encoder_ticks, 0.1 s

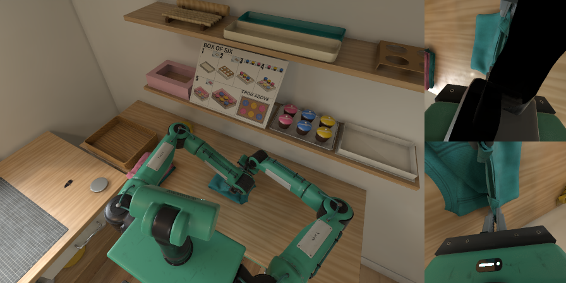R joints 85 24 -97 92 84 -55 -108, 631 25 98, 17 41 -90, 0 91 41, 6. L joints 90 11 -106 108 71 -101 94, 509 30 98, 31 39 -87, 0 -91 -41, 6. Torso joints 679. Base. Camera -40 -158 1091, 58 32 -75, 48 -87 0
3017,2320,947,3099,3005,1419,815,6,3077,2171,847,3274,2850,898,3118,6,679,0,0,2048

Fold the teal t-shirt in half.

2983,2349,963,3086,3054,1443,737,7,3082,2119,813,3222,2884,902,3124,7,680,0,0,2048
